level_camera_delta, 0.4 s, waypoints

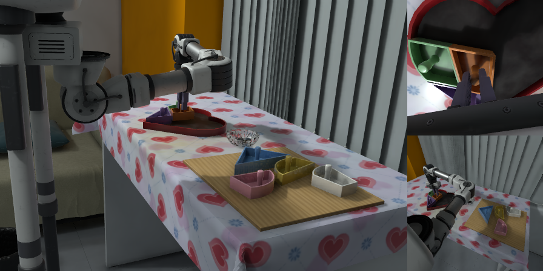R -60 394 1546, -1 100 0, 62 1 -78, 14. Base. Camera 456, 1 31 95, 100 -4 0

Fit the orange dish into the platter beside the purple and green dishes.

R498509501500501499493
